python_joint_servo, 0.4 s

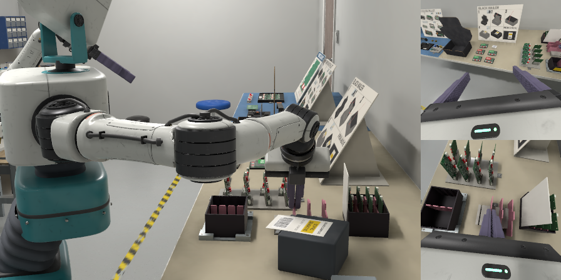R joints 94 58 -96 99 -71 55 -30, 534 -179 70, 25 53 -81, 90 -43 0, 2. L joints 111 121 -41 140 -61 91 24, 264 387 316, 79 -5 -61, -6 -100 0, 128. Torso joints 311. Base. Camera 16 -1184 474, 30 93 -22, 95 -31 -2
right.servo_j([1.637, 1.016, -1.675, 1.725, -1.245, 0.962, -0.520])
right.gripper.move(0.002)
left.servo_j([1.941, 2.118, -0.712, 2.441, -1.061, 1.581, 0.414])
left.gripper.move(0.128)
torso.move(0.311)
base.move(0.000, 0.000, 0.000)

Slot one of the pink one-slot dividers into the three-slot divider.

right.servo_j([1.709, 1.017, -1.647, 1.725, -1.209, 1.041, -0.493])
right.gripper.move(0.000)
left.servo_j([1.943, 2.121, -0.714, 2.442, -1.061, 1.580, 0.413])
